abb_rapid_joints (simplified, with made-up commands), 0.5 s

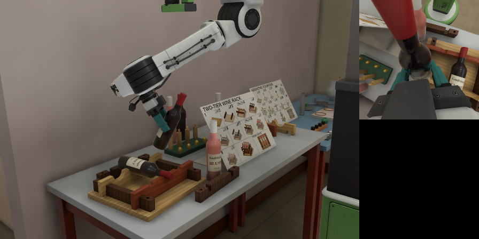R joints -76 69 109 103 -92 -91 118, 610 67 206, -43 -28 -86, -54 84 -1, 57. Torso joints 601. Base. Camera -352 1036 619, 65 -71 -27, -74 -67 -3
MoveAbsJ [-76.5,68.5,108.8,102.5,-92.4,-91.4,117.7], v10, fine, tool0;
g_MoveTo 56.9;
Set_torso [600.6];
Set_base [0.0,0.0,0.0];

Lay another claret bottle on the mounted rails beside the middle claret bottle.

MoveAbsJ [-86.8,76.2,108.6,114.5,-79.5,-85.6,125.2], v150, fine, tool0;
g_MoveTo 47.0;
Set_base [-0.1,0.2,0.0];
